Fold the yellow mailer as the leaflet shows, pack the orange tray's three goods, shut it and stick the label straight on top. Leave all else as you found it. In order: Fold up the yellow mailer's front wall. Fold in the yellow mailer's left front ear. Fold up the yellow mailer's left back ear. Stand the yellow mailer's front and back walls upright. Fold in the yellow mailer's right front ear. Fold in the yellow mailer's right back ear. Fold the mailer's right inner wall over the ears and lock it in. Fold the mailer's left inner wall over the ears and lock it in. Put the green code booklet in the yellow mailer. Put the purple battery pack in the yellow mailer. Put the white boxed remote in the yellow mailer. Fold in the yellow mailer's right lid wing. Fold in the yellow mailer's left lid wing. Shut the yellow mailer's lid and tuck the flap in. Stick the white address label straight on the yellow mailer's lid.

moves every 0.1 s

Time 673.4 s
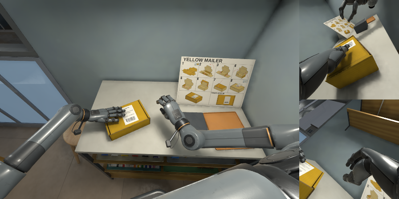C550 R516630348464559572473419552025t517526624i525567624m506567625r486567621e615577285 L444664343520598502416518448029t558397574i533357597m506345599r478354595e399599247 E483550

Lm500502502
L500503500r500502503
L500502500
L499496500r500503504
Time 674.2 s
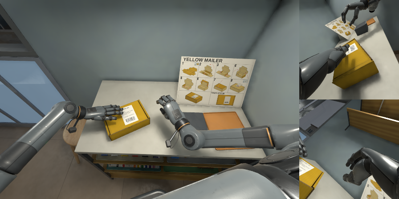C550 R516630348463559572473419552025t517526624i525567624m506567625r486567621e615577285 L442655340519598502416517448029t558397574i533357597m506347602r478358599e395596244 E483550

L476474476502497501500m500500499r500498498
L471474470502497501500m500499499
L469473468502496501500m500498497
L469472468502496501500m500498498
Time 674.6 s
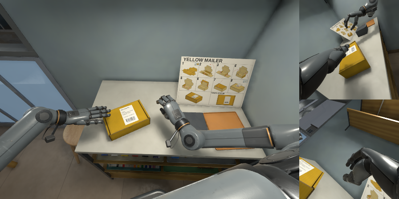C550 R516630348463559572473419552025t517526624i525567624m506567625r486567621e615577285 L429643328516598507419517443029t558397574i533357597m506347602r478356597e386589229 E483550

L470472470502497501500m500498497e483470462
L475478475502498501500
L482485482501498501500m500499499
L490492490m500501501
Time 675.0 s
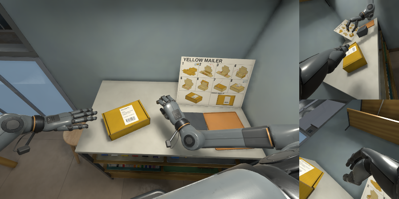C550 R516630348463559572473419552025t517526624i525567624m506567625r486567621e615577285 L419634318514598511421518441029t558397574i533357597m506345599r478356597e381579215 E483550

hold
hold
L500500501
hold
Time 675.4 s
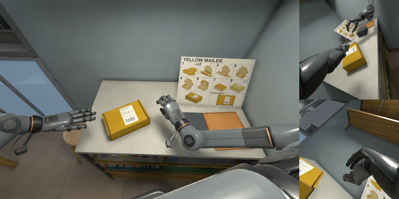C550 R516630348463559572473419552025t517526624i525567624m506567625r486567621e615577285 L419634318514598510421518441029t558397574i533357597m506347601r478356597e380578213 E483550

L502502501
L508507503500501500500
L516513507500502500500
L525520511500503500500
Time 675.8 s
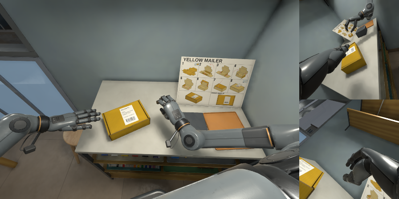C550 R516630348464559572473419552025t517526624i525567624m506567625r486567621e615577285 L424638320515598510420518443029t558397574i533357597m506347601r478356597e381581216 E483550

L531525513500503500500
L534527514501504500500
L534527514501504500500
L533526514501504500500
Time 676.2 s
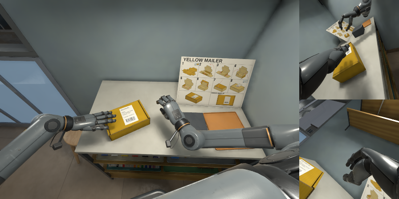C550 R516630348464559572473419552025t517526624i525567624m506567625r486567621e615577285 L439651326515598509417518448029t558397574i533357597m506347601r478356597e387591226 E483550

L530525513
L524524510500501500500
L517521507
L510517504501500500500
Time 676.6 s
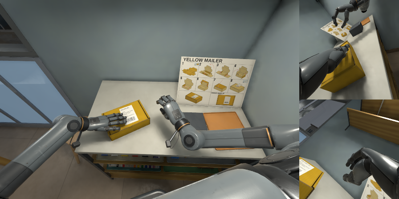C550 R516630348464559572473419552025t517526624i525567624m506567625r486567621e615577285 L448661330515598508416517449029t558397574i533357597m506347601r478356597e393598233 E483550

L504514501
L501513499
L500510500
L500506500
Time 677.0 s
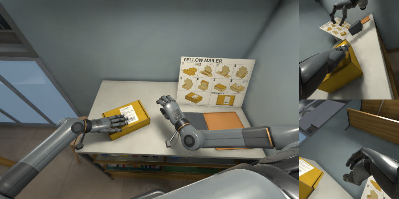C550 R516630348464559572473419552025t517526624i525567624m506567625r486567621e615577285 L449665331516598510416519450030t558397574i533357596m506345599r478355596e395600234 E483550

L500501500m500503503
L500493500m500503504r500502502
L501488500m500503504
L504489502
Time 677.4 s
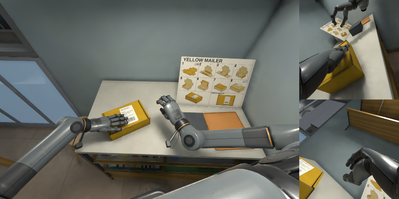C550 R516630348463559572473419552025t517526624i525567624m506567625r486567621e615577285 L450662330516598509416518449028t558397574i533357596m506348602r478356598e395600233 E483550

L510493505m500500499
L520497509m500499499r500499499
L526499512
L526500513
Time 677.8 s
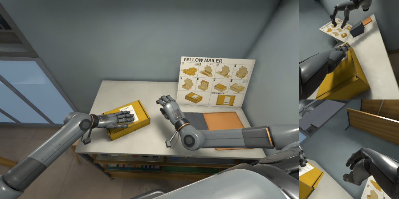C550 R516630348464559572473419552025t517526624i525567624m506567625r486567621e615577285 L459661335515598509416518449029t558397574i533357596m506347601r478356597e398601238 E483550

L522501511
L513504506
L505509502
L501511500
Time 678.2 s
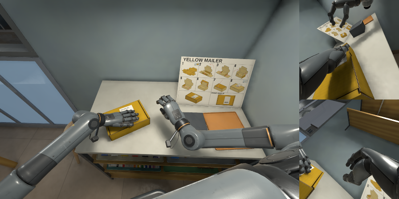C550 R516630348464559572473419552025t517526624i525567624m506567625r486567621e615577285 L463664337515598509416518449029t558397574i533357596m506347602r478356597e401604242 E483550

L500510500
L500507499m500499498
L500504499r500501501
Lm500501501
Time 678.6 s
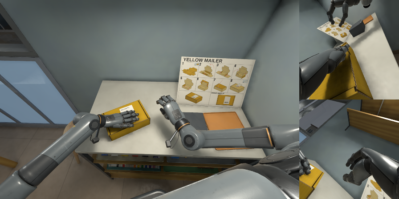C550 R516630348464559572473419552025t517526624i525567624m506567625r486567621e615577285 L464665338516598510416519449030t558397574i533357596m506345598r478354595e402604242 E483550

Lm500503504r500502503
hold
Lm500504505r500503503
L500499500r500501501
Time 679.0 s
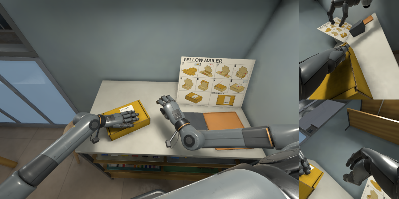C550 R516630348463559572473419552025t517526624i525567624m506567625r486567621e615577285 L464665338516598510416519449029t558397574i533357596m506345600r478355596e402604242 E483550

L500492500m500504504r500501501
L498488502m500504504r500502502
L496490506m500501501r500501501
L493494513498500500500m500498498
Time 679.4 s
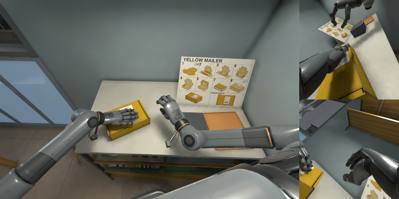C550 R516630348463559572473419552025t517526624i525567624m506567625r486567621e615577285 L462661339515598509416518449028t558397574i533357596m506349603r478357598e401603243 E483550

L489497524497500499500r500499499
L488500528497501498500
L491502521498500499500
L496505511498500499500
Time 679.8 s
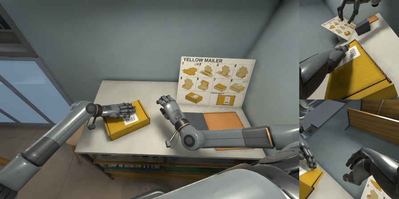C550 R516630348464559572473419553025t517526624i525567624m506567625r486567621e615577284 L458662348517598504416517449028t558397574i533357596m506347602r478356597e404601252 E483550

L498509504
L499510501
L499507500
L500501499
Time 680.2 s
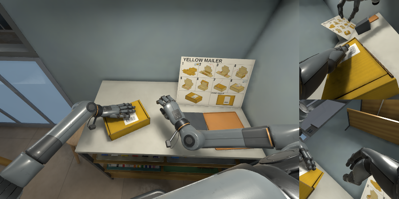C550 R516630348463559572473419552025t517526624i525567624m506567625r486567621e615577285 L458664350519598505416518449029t558397574i533357596m506346600r478354595e406601255 E483550

L500492500
L499484499m500502502r500502502
L496479497500500501500m500501501r500501501
L491479492500499501500
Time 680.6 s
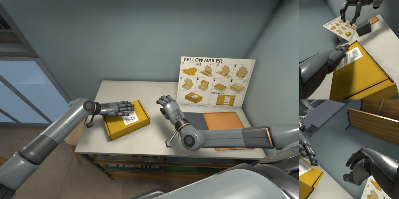C550 R516630348463559572473419552025t517526624i525567624m506567625r486567621e615577285 L457657348518598504416517449028t558397574i533357596m506348602r478356597e403600253 E483550

L482481485
L474482479501498500500
L469482474501498501500
L466481472501498501500e475484467
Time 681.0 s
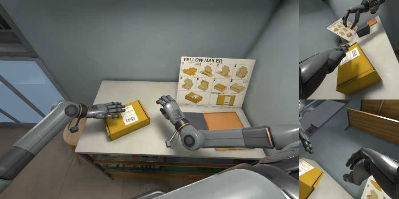C550 R516630348463559572473419552025t517526624i525567624m506567625r486567621e615577285 L445649339516598507417517446028t558397574i533357596m506348602r478356597e394596242 E483550

L466481472501497500500
L466481472500497500500
L465481472500498500500
L465481473500498501500
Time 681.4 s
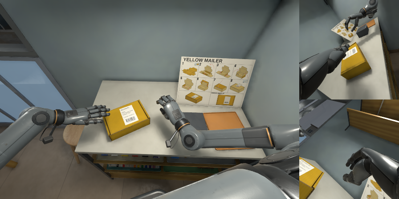C550 R516630348463559572473419552025t517526624i525567624m506567625r486567621e615577285 L429640326515598509420518443028t558397574i533357596m506348602r478356597e385588226 E483550

L466482473500498501500
L470483476500498500500
L478487482500498500500
L486492489
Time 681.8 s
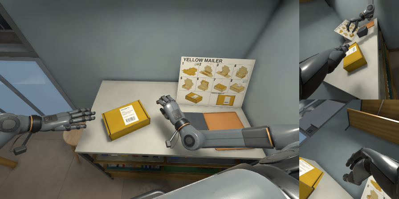C550 R516630348463559572473419552025t517526624i525567624m506567625r486567621e615577285 L418633317514598511421518441028t558397574i533357596m506348602r478356597e381579214 E483550

L493497495
hold
hold
hold
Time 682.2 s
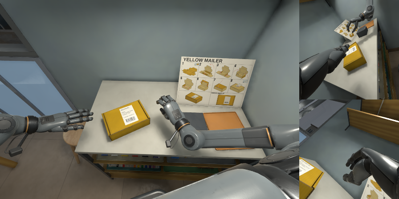C550 R516630348463559572473419552025t517526624i525567624m506567625r486567621e615577285 L417633316514598510421517441028t558397574i533357596m506348602r478356597e381578212 E483550

hold
hold
hold
hold
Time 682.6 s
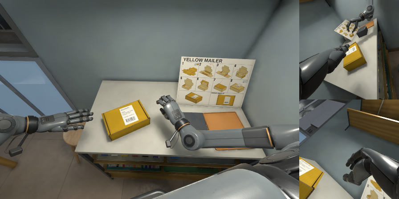C550 R516630348463559572473419552025t517526624i525567624m506567625r486567621e615577285 L417633316514598510421517441028t558397574i533357596m506348602r478356597e381578212 E483550

hold
hold
hold
hold
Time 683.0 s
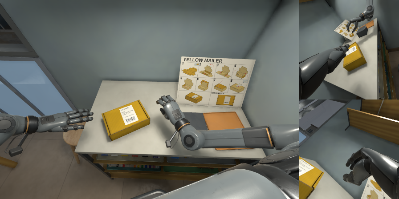C550 R516630348463559572473419552025t517526624i525567624m506567625r486567621e615577285 L417633316514598510421517441028t558397574i533357596m506348602r478356597e381578212 E483550

done
